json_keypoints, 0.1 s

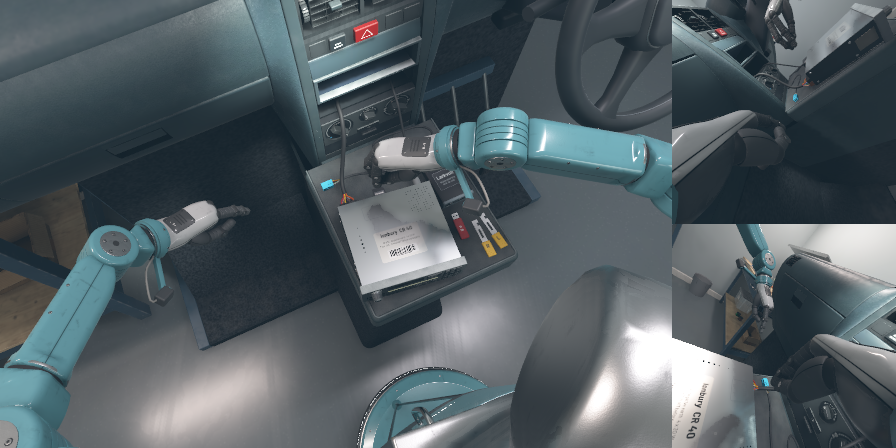R 517 6 116, 16 26 -95, 51 80 31, 0, tips 14 48 122, 22 49 125, 7 50 125. L 553 311 46, 15 -12 -98, -48 86 -17, 0, tips 32 -78 95, 29 -110 122, 6 -40 64. Base. Camera 186 143 804, 38 -5 -93, -31 -95 -7
{"right": {"points": [497.6, -25.5, 230.4, 512.2, -2.1, 113.2, 522.4, 13.9, 119.4], "thumb": [14.4, 47.6, 122.0], "index": [22.0, 49.1, 125.1], "middle": [6.8, 49.6, 124.8]}, "left": {"points": [535.7, 325.3, 163.6, 548.4, 319.9, 44.0, 558.0, 302.7, 47.5], "thumb": [32.3, -78.4, 94.5], "index": [29.0, -110.0, 121.7], "middle": [5.5, -40.0, 63.8]}, "base": [0.0, 0.0, 0.000]}

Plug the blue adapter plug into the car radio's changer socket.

{"right": {"points": [497.1, -26.3, 230.7, 511.9, -2.7, 113.5, 522.1, 13.3, 119.8], "thumb": [19.1, 72.0, 108.9], "index": [19.1, 29.3, 115.1], "middle": [5.2, 39.5, 119.2]}, "left": {"points": [535.5, 324.8, 164.3, 548.1, 319.4, 44.7, 557.7, 302.3, 48.2], "thumb": [32.2, -78.5, 94.5], "index": [28.9, -109.9, 121.8], "middle": [5.5, -40.0, 63.7]}, "base": [1.6, -1.1, 0.030]}
